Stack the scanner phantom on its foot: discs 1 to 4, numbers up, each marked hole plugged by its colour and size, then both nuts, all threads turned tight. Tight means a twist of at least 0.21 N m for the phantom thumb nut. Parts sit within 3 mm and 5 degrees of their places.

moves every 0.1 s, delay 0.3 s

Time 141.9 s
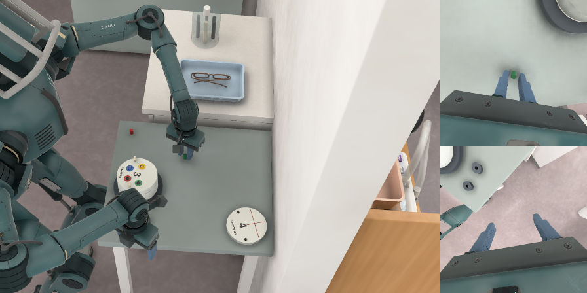C553 R467848422500600500585500448080e410779375 L494879521500600500411500547017e464798584

L499489499
L496477496500501500497
L487465485500503500500e500479495
L477460472500504501500
L467466460500504501500
L461475455500503500500
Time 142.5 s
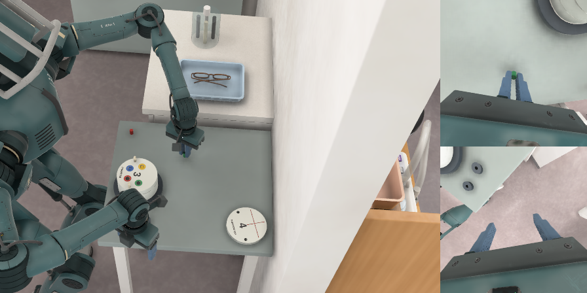C553 R467848422500600500585500448080e410779375 L493875520500600500412500547011e464796584

L459479452500503500500
L460480452500503500500
L462485455500503500500
L466492460500503500500e502490460
L478505474500503501500
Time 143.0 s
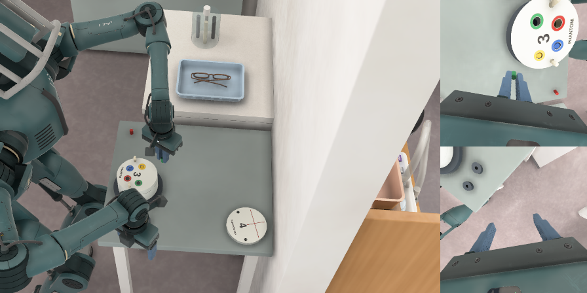C553 R467848422500600500585500448080e410779375 L476858500500600500415500553011e466786572

L491515488500502501500
L498515497
L500509499
L500504500
L500502500
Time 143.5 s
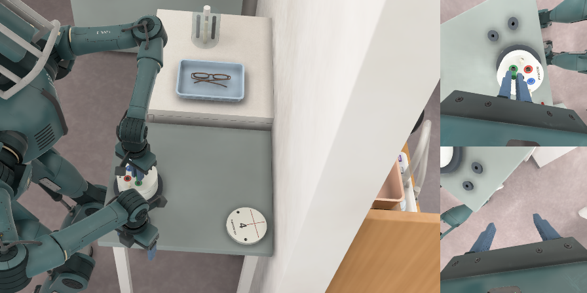C553 R467848422500600500585500448080e410779375 L461857483500600501418499557010e467784555

hold
hold
hold
L501501501
L501503501
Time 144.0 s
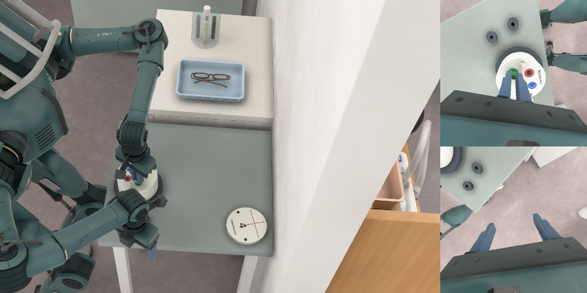C553 R467848422500600500585500448080e410779375 L461859483500600500418500557010e467785555

L501504500
L501505500
L500508500
L500509500
L500506500
hold
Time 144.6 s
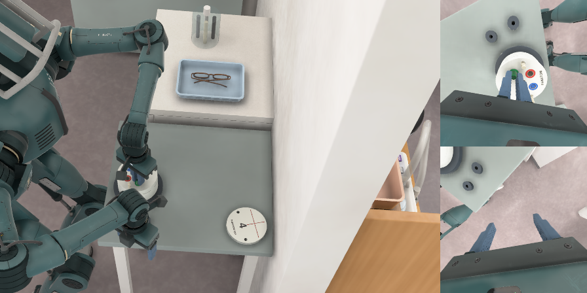C553 R467848422500600500585500448080e410779375 L461861483500600500418500557010e468786555

hold
L500501500500500500507
hold
hold
hold
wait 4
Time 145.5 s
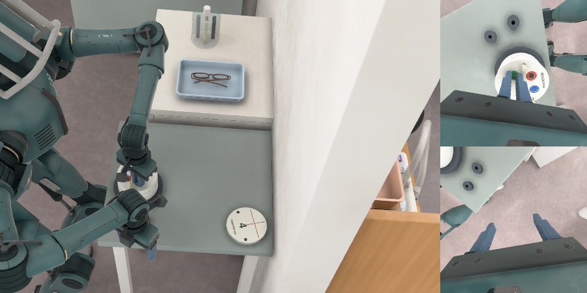C553 R467848422500600500585500448080e410779375 L461863483500600500418500557011e468787554

L499495501500499500500
L498485503500498500500
L497477514500495500500
L493476533500492500500
L489484551500490500508
L487498559500491500500
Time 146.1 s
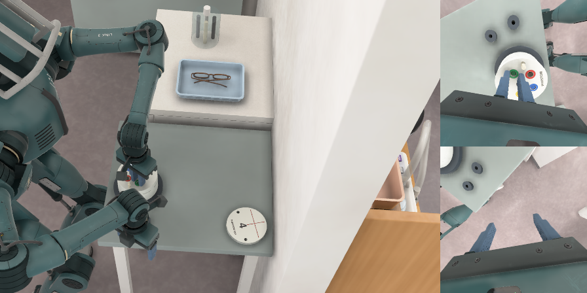C553 R467848422500600500585500448080e410779375 L461860484500600500417500556017e468786555

L486508562500491500500e482499559
L485511563500491500500
L485511564501491500500
L486513564501492501500
L488519556500492501500
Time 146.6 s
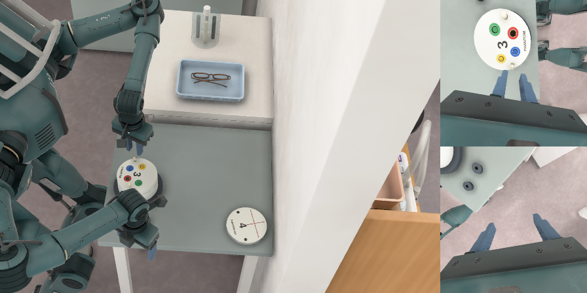C553 R467848422500600500585500448080e410779375 L456855509500600500409500542025e462781581

L490529544500492500500
L493533528501493500500e482518521
L497530513501495500500e496512505
L499522505501497500500
L500513501
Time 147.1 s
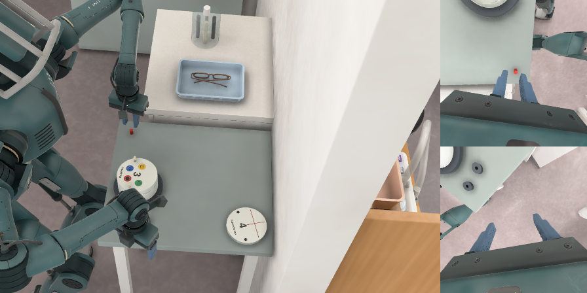C553 R467848422500600500585500448080e410779375 L450865539500600499404501527025e444790612

L501506500
L501503500
hold
hold
hold
